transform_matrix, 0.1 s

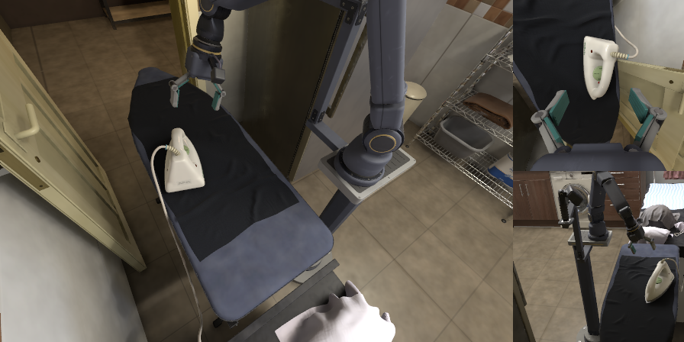R 437 -322 1094, 35 7 -93, 93 -14 34, 96. Camera 603 155 1490, -38 -46 -80, -83 55 8
matrix: 0.104 0.930 0.352 0.437 0.988 -0.139 0.075 -0.322 0.118 0.340 -0.933 1.094; gripper: 0.096

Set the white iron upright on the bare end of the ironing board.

matrix: 0.178 0.886 0.428 0.462 0.965 -0.242 0.101 -0.334 0.194 0.395 -0.898 1.070
